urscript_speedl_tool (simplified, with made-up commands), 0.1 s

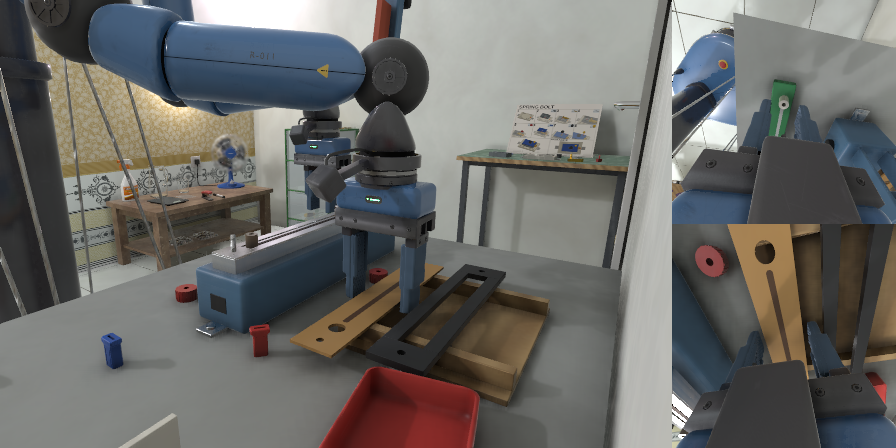R 52 193 441, 0 100 0, 83 0 -56, 57. L -24 169 785, 0 100 0, 82 0 -57, 32. Base. Camera 224, 0 25 97, 100 -1 0

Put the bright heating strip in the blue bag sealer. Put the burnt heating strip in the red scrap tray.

right: speedl(in_tool([0.000, 0.001, -0.144, 0.00, 0.00, 0.00]), a=5)
right: rq_move(101)
left: speedl(in_tool([0.000, 0.000, 0.000, 0.00, 0.00, 0.00]), a=5)
left: rq_move(168)
set_base([0.000, 0.000, 0.00])
